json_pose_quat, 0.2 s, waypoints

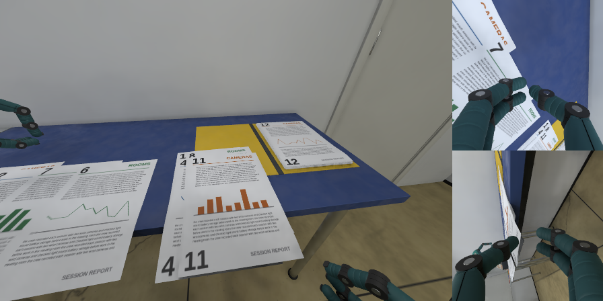R 269 -167 747, 71 63 -32, -23 -22 -95, 23, tips 0 -21 145, 12 20 146, -12 20 147. L 503 458 868, 47 -19 -86, 81 -29 51, 3, tips 0 11 145, 12 -10 147, -12 -9 147. Base. Head 0 35. Camera 195 0 1042, 82 0 -57, 0 -100 0
{"right": {"position": [0.269, -0.167, 0.747], "rotation": [0.530, -0.743, 0.327, -0.243], "gripper": 0.023, "thumb": [0.000, -0.021, 0.145], "index": [0.012, 0.020, 0.146], "middle": [-0.012, 0.020, 0.147]}, "left": {"position": [0.503, 0.458, 0.868], "rotation": [0.219, 0.790, 0.554, 0.145], "gripper": 0.003, "thumb": [0.000, 0.011, 0.145], "index": [0.012, -0.010, 0.147], "middle": [-0.012, -0.009, 0.147]}, "base": [0.000, 0.000, 0.000], "head": [0.000, 0.611]}

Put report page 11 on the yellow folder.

{"right": {"position": [0.293, -0.137, 0.744], "rotation": [0.530, -0.744, 0.326, -0.242]}, "left": {"position": [0.503, 0.457, 0.868], "rotation": [0.218, 0.790, 0.555, 0.145]}}
